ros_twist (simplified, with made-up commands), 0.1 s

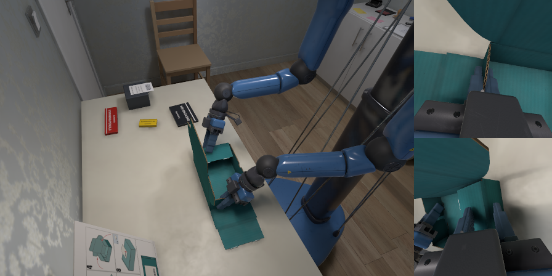R 512 -115 79, 39 46 -80, 4 -87 -49, 37. L 522 108 26, 66 2 -75, 3 -100 0, 6. Base. Camera 686 506 825, -18 -66 -73, -97 25 1

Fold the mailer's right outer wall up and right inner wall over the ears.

right_twist: {linear: {x: -0.002, y: 0.013, z: -0.077}, angular: {x: -0.70, y: -0.49, z: -0.26}}
right_gripper: {position: 0.022}
left_twist: {linear: {x: 0.000, y: 0.000, z: 0.000}, angular: {x: 0.00, y: 0.00, z: 0.00}}
left_gripper: {position: 0.000}
cmd_vel: {linear: {x: 0.000, y: 0.000}, angular: {z: 0.00}}
